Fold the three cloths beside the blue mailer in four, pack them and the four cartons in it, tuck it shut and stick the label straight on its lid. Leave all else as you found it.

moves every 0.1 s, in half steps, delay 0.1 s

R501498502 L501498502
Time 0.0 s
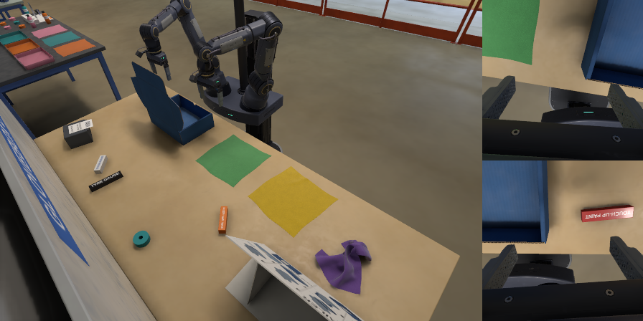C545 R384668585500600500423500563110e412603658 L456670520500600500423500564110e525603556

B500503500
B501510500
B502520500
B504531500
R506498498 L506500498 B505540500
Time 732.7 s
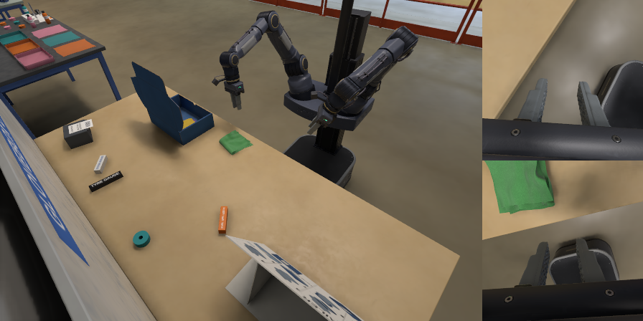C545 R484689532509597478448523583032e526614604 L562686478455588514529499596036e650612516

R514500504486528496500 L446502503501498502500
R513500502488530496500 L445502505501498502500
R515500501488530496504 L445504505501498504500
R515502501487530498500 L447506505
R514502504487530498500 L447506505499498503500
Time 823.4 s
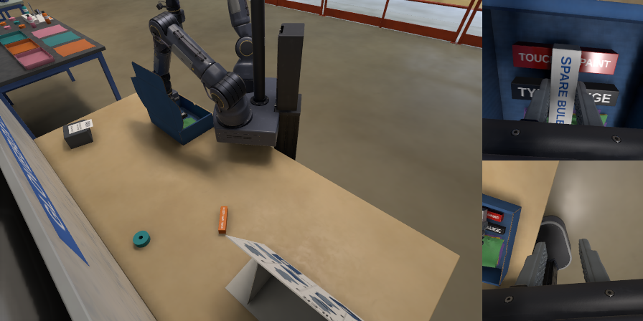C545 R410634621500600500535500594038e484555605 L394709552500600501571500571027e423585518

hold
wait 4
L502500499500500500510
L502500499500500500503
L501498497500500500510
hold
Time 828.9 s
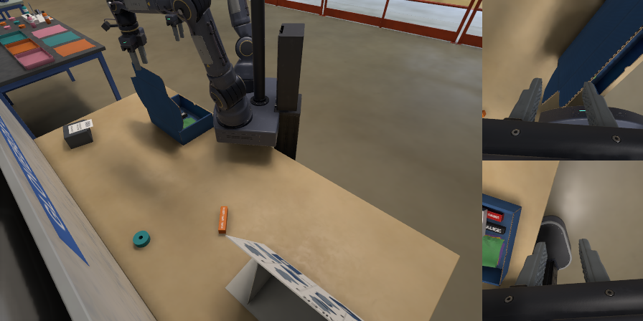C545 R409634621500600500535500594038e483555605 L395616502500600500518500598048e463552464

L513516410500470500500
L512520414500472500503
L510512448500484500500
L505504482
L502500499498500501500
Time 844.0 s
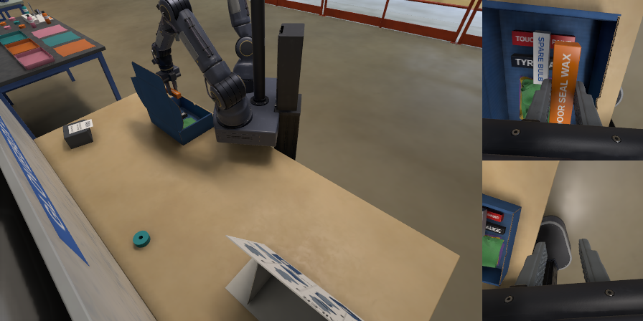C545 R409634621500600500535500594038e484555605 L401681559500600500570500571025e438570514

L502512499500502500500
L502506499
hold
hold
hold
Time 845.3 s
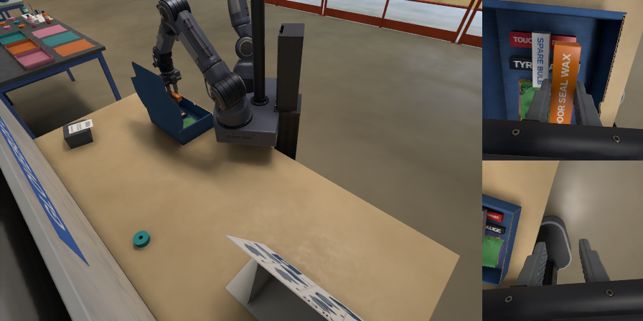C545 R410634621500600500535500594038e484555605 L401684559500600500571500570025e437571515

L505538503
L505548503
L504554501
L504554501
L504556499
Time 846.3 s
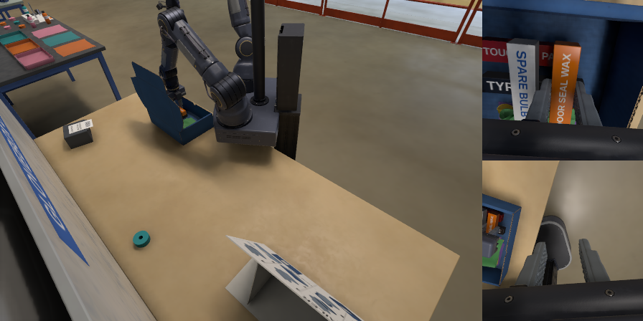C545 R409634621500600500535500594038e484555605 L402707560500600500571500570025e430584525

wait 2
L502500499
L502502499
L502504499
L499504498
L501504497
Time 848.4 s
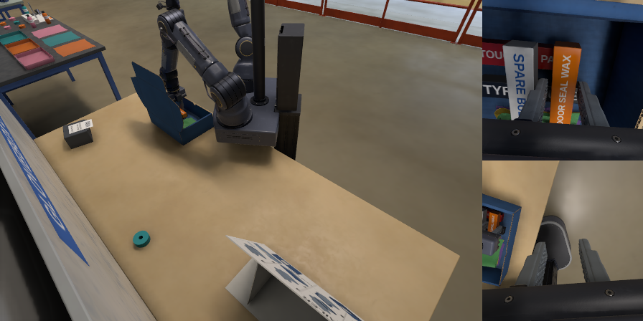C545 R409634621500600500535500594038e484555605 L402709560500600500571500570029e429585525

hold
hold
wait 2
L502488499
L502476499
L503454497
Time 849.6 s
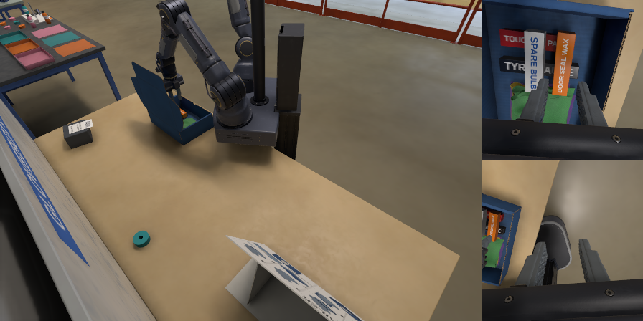C545 R410634621500600500535500594038e484555605 L404686559500600500569500573033e438571516

L520416483500484500500
L521416481500476500500
L523420480499470498500
L525420479499466498500
L525428479500468500500
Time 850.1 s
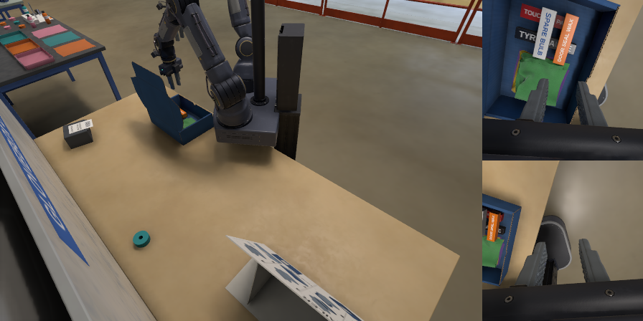C545 R410634621500600500535500594038e484555605 L409666554500600500552500585033e447561507

L523436480500472500500
L518452484500478500500
L511474488500486500500
L506488494
hold
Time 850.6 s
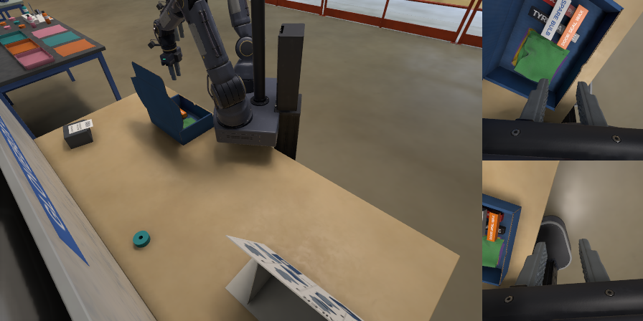C545 R410634621500600500535500594038e483555605 L413653551500600501534499594033e456555498

hold
hold
B499496505
B498489514
B496481524
L503498503 B495473533
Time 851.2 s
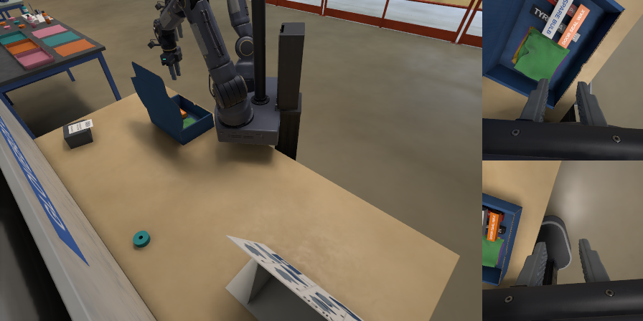C545 R408634621500600500533500595038e483555606 L413653551500600501531499595033e458555499

B494465543
B493460551
B492453559
B492449564
B492444570
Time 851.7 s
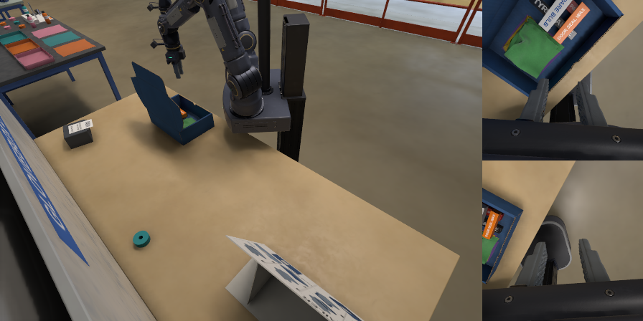C545 R397634622500600500512500599038e473555624 L417653555500600501511499599033e472555514

B492439576
B491437578
B491436580
B491437579
B491437578
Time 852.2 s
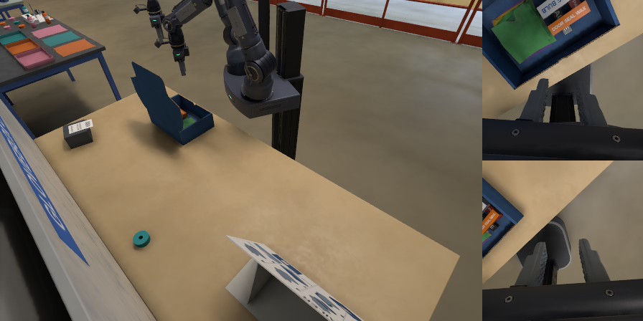C545 R383634621500600500485500599038e458555640 L421653561499600500484500599033e483555533

B491439576
B492440575
B492445569
B492449564
B493456555
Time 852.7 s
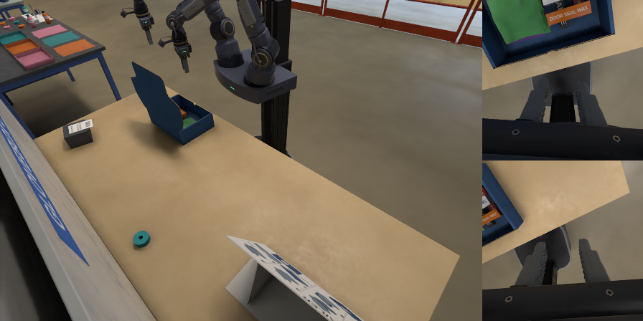C545 R368634614500600500457500590038e432555656 L422653568499600500455500589033e490555563

B494461549
B494468540
B495475531
B497483522
B498491512
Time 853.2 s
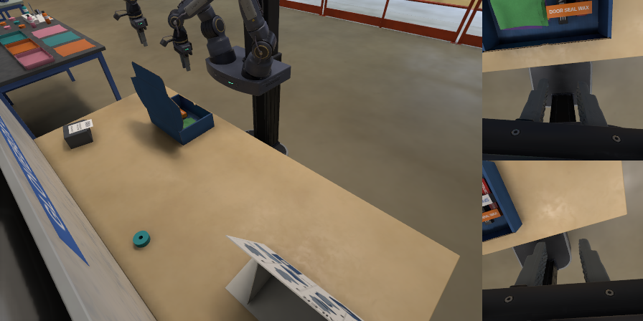C545 R363634610500600500445500583038e421555659 L422653571499600500444500583033e491555574

hold
hold
hold
hold
R503498501500498500500 L503498497500502500500
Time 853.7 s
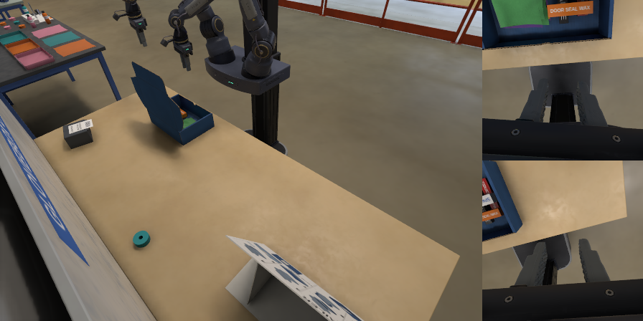C545 R363634609500600500444500583038e419555660 L422653571499600500443500582033e491555576

R505498496500496500500 L508496491501504502500
R506498494498492501500 L513492483501506502500
R508500491497488499500 L517490475501510502500
R508502491496482499500 L521488468501514502500
R508502487496478499500 L524488458501518504500
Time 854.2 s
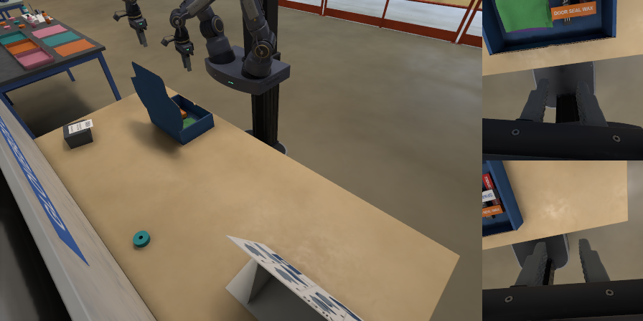C545 R363634608501600499438502578038e419555660 L425651567498600501448498585033e493554574

R510502484495474497500 L529484448501522504500
R510502480493470498497 L531482441501524504500
R509502476493466498500 L532480437502528506500
R507502477493466498500 L531480435502530506500
R507504477493466498500 L528482436501528504500
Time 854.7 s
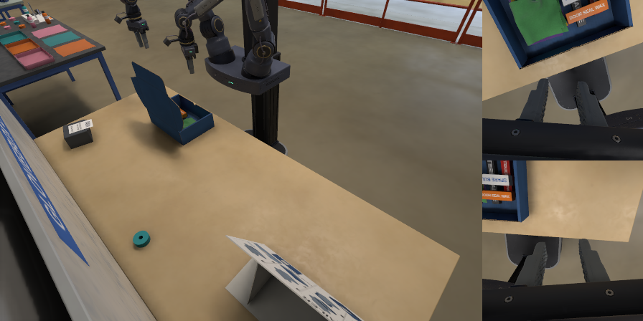C545 R365635602504600494419507558038e417555659 L432647551494600504469495595033e503553566

R505504477493464498497 L526484437501528504500
R505504477493464498500 L524486439502530506500
R505504477493466498500 L519488443502530506500
R503504476493464498500 L517490442502530506500
R501504477491464497500 L513492443502530506500
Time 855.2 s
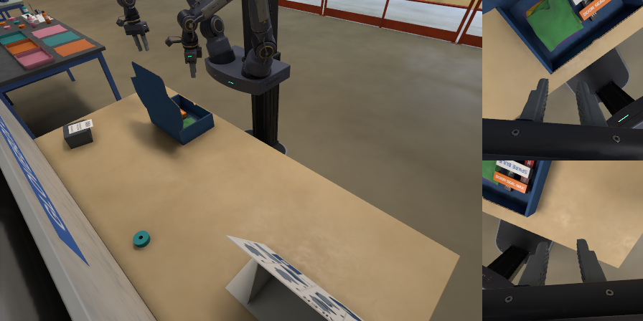C545 R366637596509599490404511527033e414557656 L438643535491599508497492600033e509554559

R501504477491466499500 L510496446500530506500
R499504477490466501500 L508498447501530508500
R499504477490466501500 L506498448501528510500
R495504478490466501500 L506498448501526510500
R494504477488466502500 L504500448499528511500
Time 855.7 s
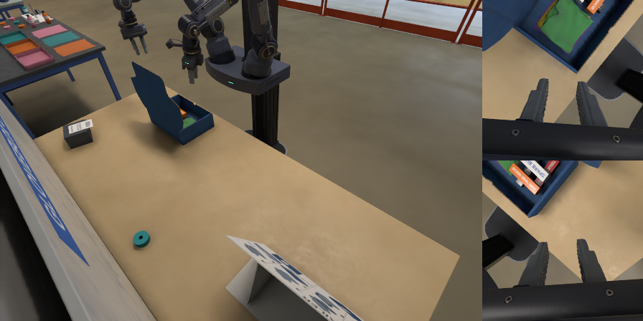C545 R365638589513598485401512493033e410559653 L440642519486598512525491596033e510556552

R494504477488466502500 L502500449499528511500
R494502475488466502500 L500498449501528510500
R491502473488466502500 L498498450502528512500
R489504472488466502500 L495498451500528513500
R489506472488466502500 L491498453499528511500
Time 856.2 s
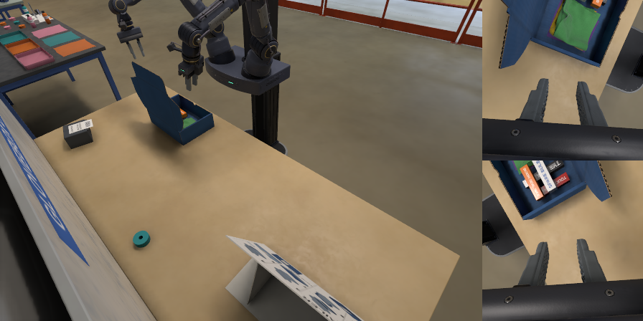C545 R362639582518596479409508460033e405563650 L439642505480596518550494586033e507560544

R488506468488466502500 L487498454499528511500
R487508466489466504500 L482500458501526510500
R484510465490470503500 L477502461501522510500
R482512466490474501500 L472504467501518508500
R480518464494484500500 L470512474
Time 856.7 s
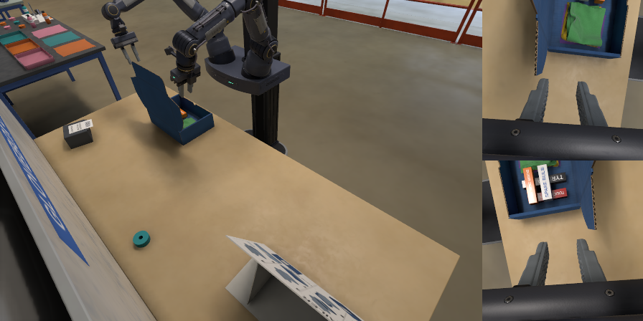C545 R358642572523594476425502434033e397569644 L434643493476594524570500571033e502568534

R480522464 L468520479
R481522466 L470522485
R483520474 L477520488e467522490
R491514484 L485512494e477516495
R495508491 L491506499
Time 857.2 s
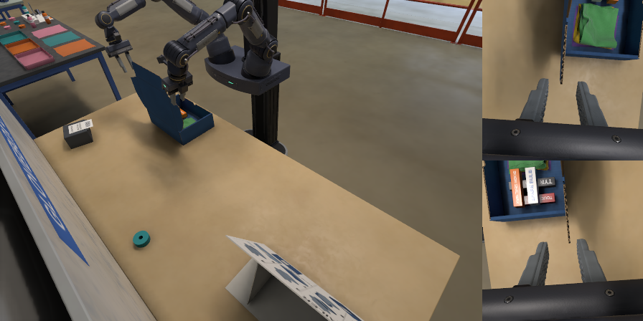C545 R353648563524594476428501430033e391577635 L426648488476594525572500570033e494576529

R499502496
L500500500
hold
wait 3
L503498503
hold
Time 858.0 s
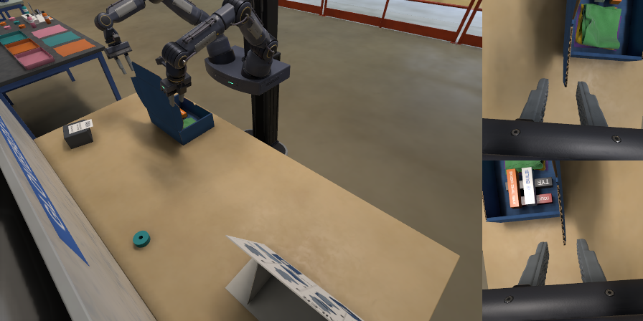C545 R352649562524594475428500430033e390579634 L425649487476594524571500570033e492577529

L501498504
hold
hold
hold
R503514497500500500496 L502514508500500500496
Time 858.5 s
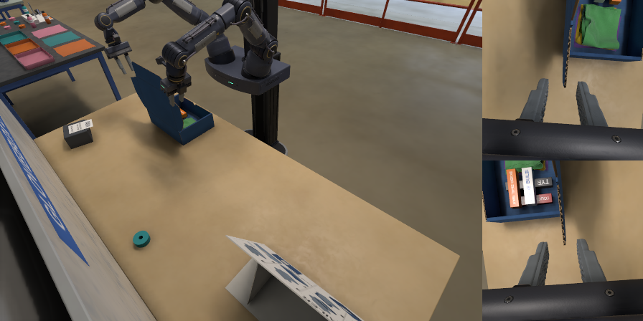C545 R352649562524594475428500430033e390579634 L425649488476594524571500570033e492577529

R508530491501500502490 L500530513500500500490
R511544488 L496544514
R513548487498500501488 L492548515500500500487
R511544490 L492544513
R512536492 L492536513
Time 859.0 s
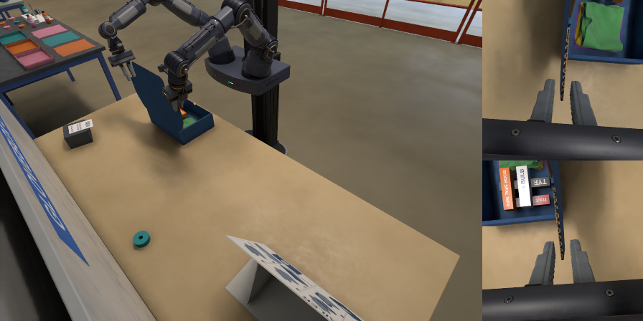C545 R354659559524594475428500430018e389581632 L424659491476594525571500570018e492578528

R507520496 L496520508
R504504501
hold
R503498501500500500491 L503496501500500500491
hold
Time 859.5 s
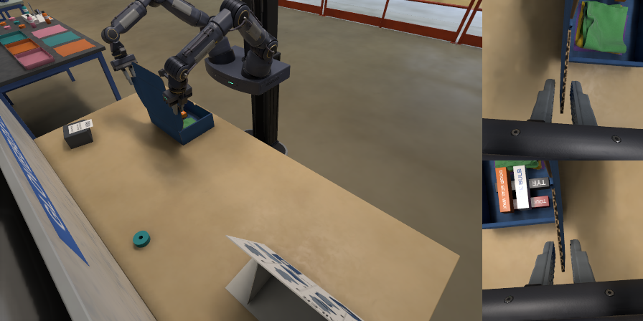C545 R355662558524594475428500430018e388582631 L423662492476594525571500570018e490579528

R501498502
hold
hold
hold
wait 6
R505498503500502500500 L501498504498496501500
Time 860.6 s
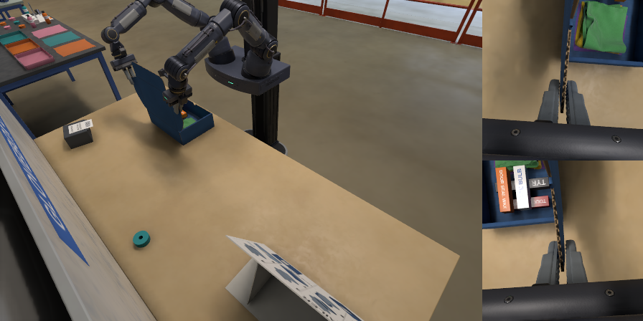C545 R355662558524594475428500430008e388582631 L423662491476594525571500570008e490579528

R506498504500508500500 L504500507498492501500
R509498508500516500500 L508498510500484500500
R511498509500524500500 L509498510500476500500
R513498508500530500500 L510498511500470500500
R513498508500532500500 L509498514500468500500
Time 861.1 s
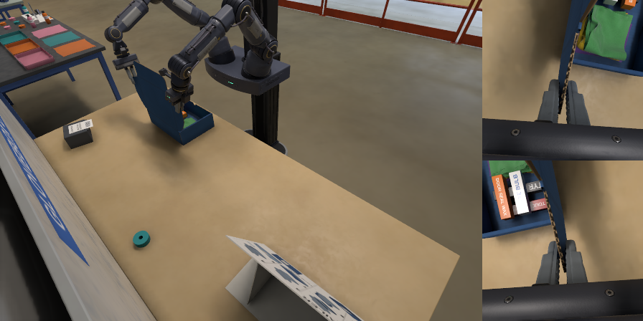C545 R357662560520594472419500441008e390579633 L424662493473594520560500580008e492576530

R513498508500534500500 L509498514500466500500
R515498508500534500500 L509500516500466500500
R515498508500532500500 L507498516500468500500
R516498505500532500500 L506498517500468500500
R518498505501532502500 L504498518500468500500
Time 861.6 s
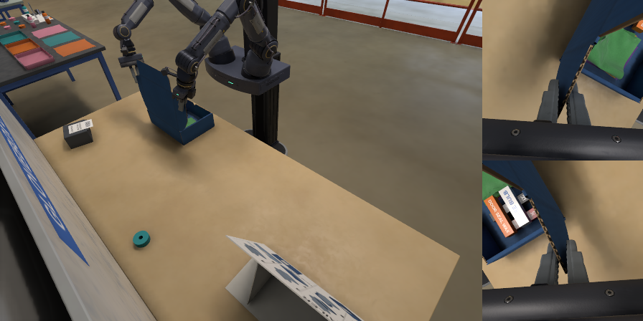C545 R360663562511594467405500469009e396572637 L426663497468594511533500594009e496569535

R520498502501532502500 L504498518500468500500
R517496501500532500500 L501498516501470502500
R516498499500528500500 L499498517499472503500
R513498500500520500500 L498498513498480501500
R510496499500512500500 L497498511500488500500
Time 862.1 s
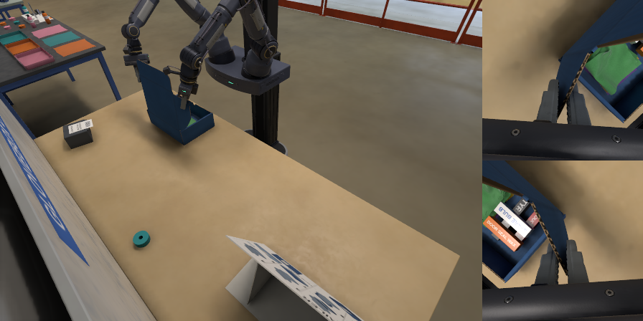C545 R364663563500594466400500498009e403566637 L427663500466594501504501600010e497564543

R506496498498506501500
L499498504500498500500
hold
hold
R506498498500502500500 L497498505501498502500
R508498498499506498500 L496498508501494502500e490498508
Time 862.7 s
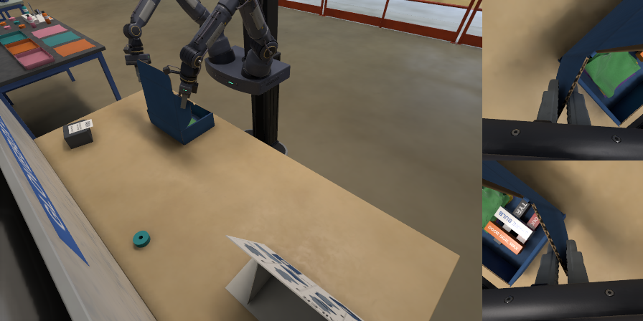C545 R364663562499594466400500501009e404566637 L427662501466594500501500600009e497564543

R511496496500512500500 L497498509501488502500
R512496498500518500500 L496498514500480500500
R516496497500524500500 L497498516500474500500
R516498497500530500500 L497498518498470501500
R518498496500532500500e535488478 L497498518498468501500
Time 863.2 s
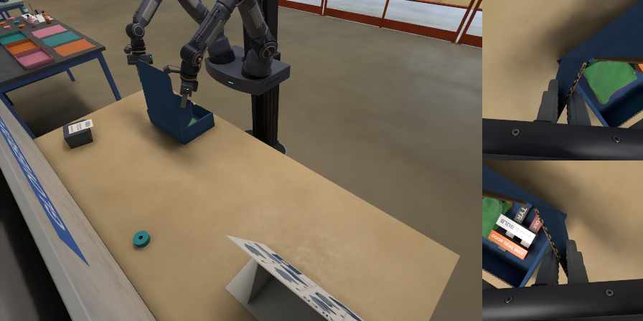C545 R366662562495594467401500515009e407564636 L426662503466594496486500599009e495562547

R518498496500532500500 L495498516500468500500
R517498494500532500500 L493498517500468500500
R516498493501532502500 L491498518500468500500
R515498495501530502500 L493498517500470500500
R511498496500520500500 L495498510500482500500
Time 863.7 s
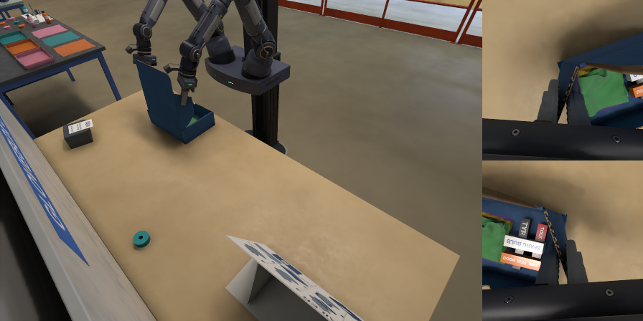C545 R370662561485594469411500545008e416561630 L425662507469594485457500590009e491560556

hold
hold
R501498502500500500500 L501498502500500500500
hold
hold
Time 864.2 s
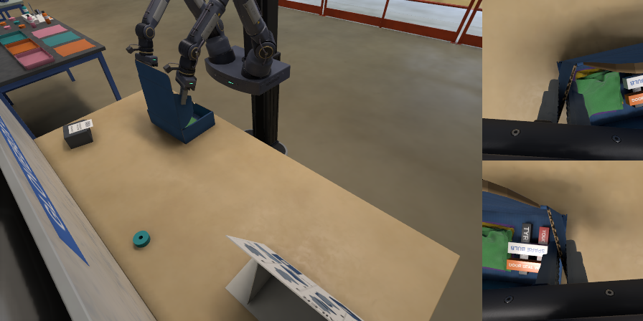C545 R371662560482594471415501553008e419560629 L425662507470594483449499586009e489559559

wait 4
Le508502487
Le514502479
R504498501498502501500 L501498502498498501500
R504498499498504501500 L501498504499496503500
R504498499496508501500 L499498504498490507500
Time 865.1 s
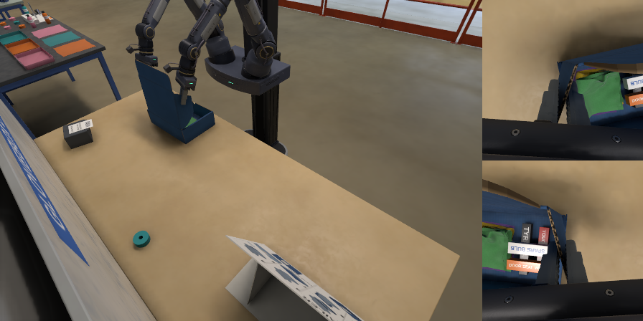C545 R371662560482594470415501553008e419560629 L425662507470594482449500586009e491559556

R506498498495514504500 L497498505495482510500
R508500498493518504500 L496498508493476511500
R510500497493520504500 L495500510492474513500
R507498496493522504500 L494500508490472514500
R507498496493524504500 L496500508489472512500
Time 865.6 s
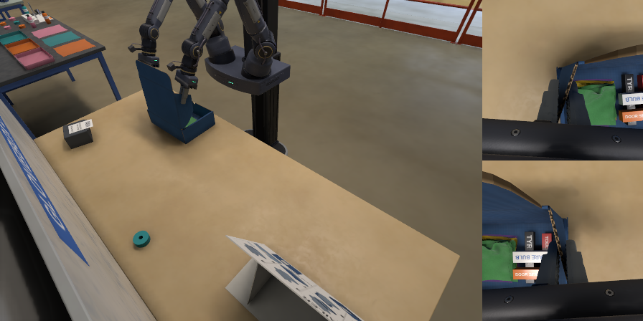C545 R372662559476592469423501564008e423559627 L424662509465590473435498576009e490558562

R506498494491524505500 L496500508489470512500
R507498496491524505500 L496500508489470512500
R507498496494524506500 L496498506489472510500
R506498494496522506500 L496498506490472508500
R506498494497522503500 L496498506494470506500
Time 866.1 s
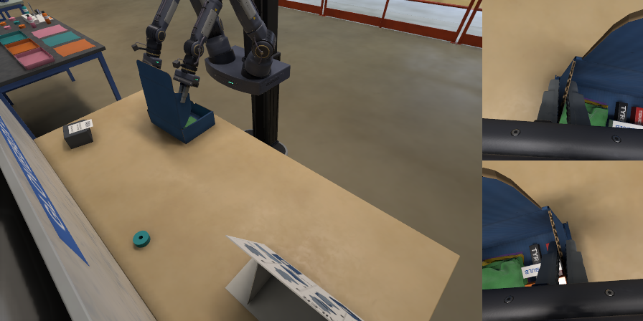C545 R374662558465588469439503579008e433559621 L422662510466582455417496556009e480559578

R504500494498522501500 L494498506499472503500
R506500494497520499500 L493498504501474502500
R506498494497518499500 L495498504501476502500
R505498496500514500500 L497498505499482503500
R504498499500510500500 L497498503498488501500
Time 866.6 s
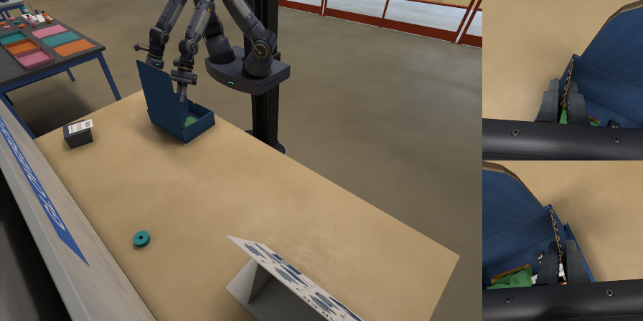C545 R375662556459588475456505589008e443561614 L421662511476581446406494532009e469567594

L499498503500494500500
R503500501500502500500
hold
hold
R501498502500496500505 L503498501500504500505
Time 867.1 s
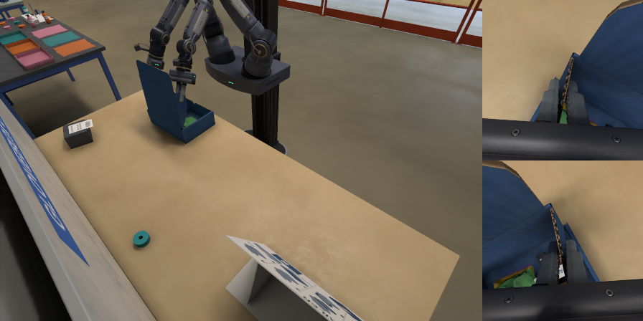C545 R375662556458588476459505591008e444562613 L421662511478581445404494529009e468568596

R499498504501492502507 L503498501499510498506
R498498507501484502500 L504498501497516499500
R498498507501478502511 L506498500497520499511
R497498509501476502500 L508498498499524498500
R497500509501474502505 L508498498499526498504
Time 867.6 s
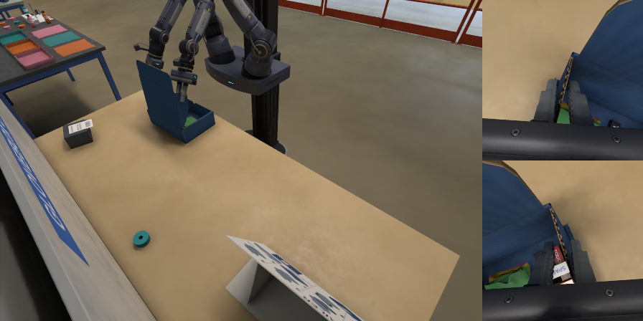C545 R374662557460587472449504586019e440560616 L421662511473580447408495539020e472564591

R496498508502474499500 L508500498500524500500
R496498508503476501504 L506500498500524500504
R496498508501476502500 L505498496499524498500
R496498508501476502500 L505498496497524499500
R496498506500482500500 L506498498498518501500
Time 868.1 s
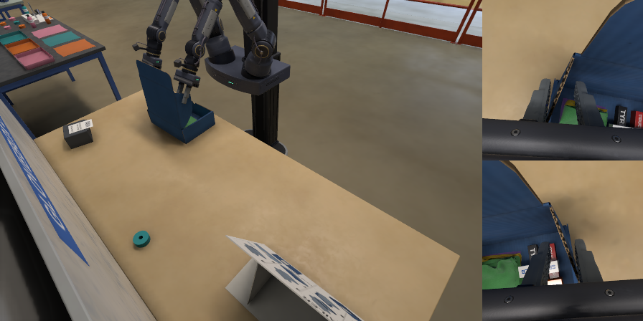C545 R373662558467587465430502571028e429558625 L422662510462581454420496560028e482559577

R499498503500488500500 L504498499500512500500
hold
R501498502500498500503 L503498501500502500503
hold
hold
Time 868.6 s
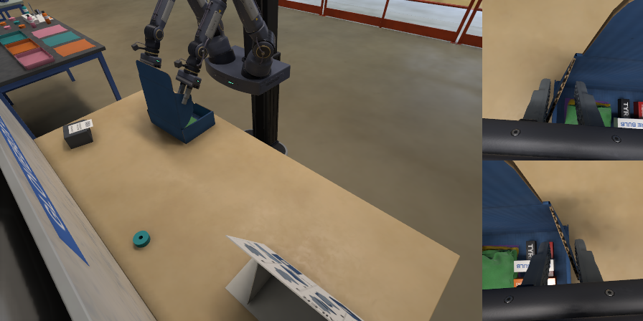C545 R372662559470587462423501564028e424558629 L423662509458580458427497568028e487557570

hold
hold
hold
hold
R503498501500500500514 L501498502500500500514
hold
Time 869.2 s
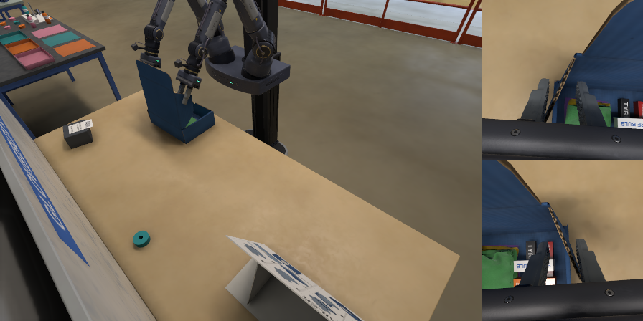C545 R372662559470587462423502564045e424558629 L423662509458580458427497568045e487557570

hold
hold
R503500501500500500517 L503498501500500500517
hold
hold
R501498502
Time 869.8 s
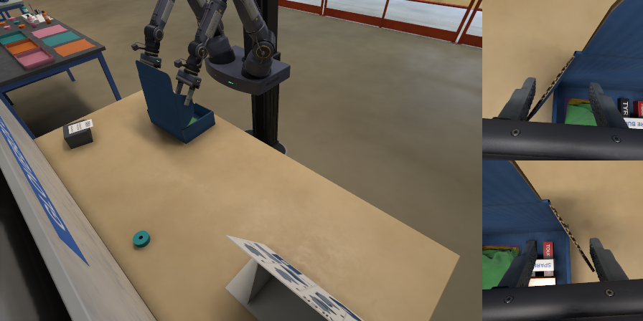C545 R372662559470588462423502564063e424558629 L423662509458580458427497568063e487557570

R501498502500500500515 L503498501500500500516
hold
hold
hold
hold
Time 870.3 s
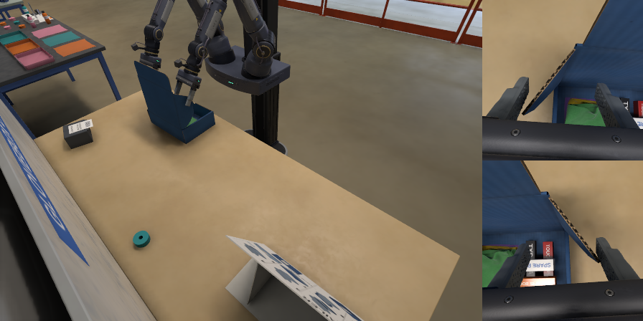C545 R372662559470588462423502564078e424558629 L423662509458580458427497568079e487557570

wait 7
R503494503 L503496503
R504490507 L506492504
R508480512 L509484510
R510472518 L515476514
R513464521 L521470518
R516458522 L523464520
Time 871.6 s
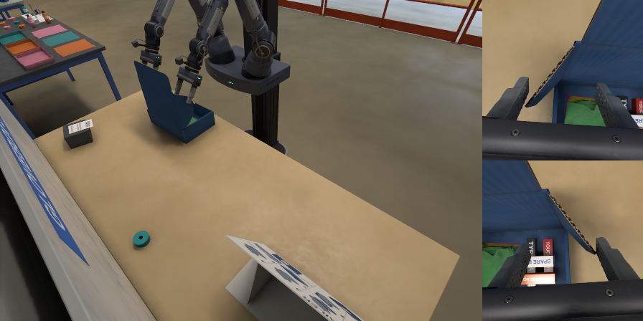C545 R374657562470588462423502564078e427555635 L425658511458580458427497568079e492555574

R513454521499502498500 L525460517
R511454515498506494497 L523462513500498500496
R509456508496514487500 L520466504509494503500
R508458499496520480500 L515472495521490506492
R509460495494522477500 L515474489525488506500
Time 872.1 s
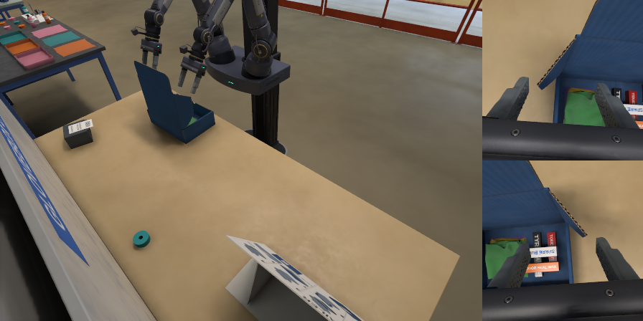C545 R376645566474589462428509569078e430552644 L431648514458582461425492566078e503551576

R511460494492524475500 L517476486526486508496
R513464494492524475493 L518478484526486508500
R515464493494524475490 L519478481528486508496
R514468491494524475500 L518480479528486508500
R514470491492524475496 L517482480526488508496
